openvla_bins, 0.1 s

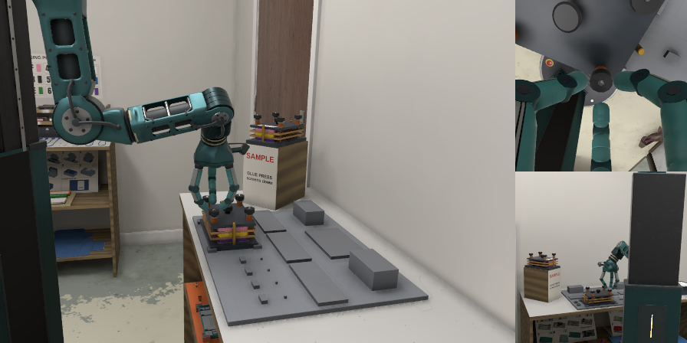R -105 73 972, -3 97 24, 17 24 -95, 31, tips 0 -24 152, 20 12 152, -21 12 152. Base. Camera 425, 3 -97 -24

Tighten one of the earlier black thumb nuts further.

128 128 128 128 128 128 55 128 128 128 128 128 128 128 128 128 128 128 128
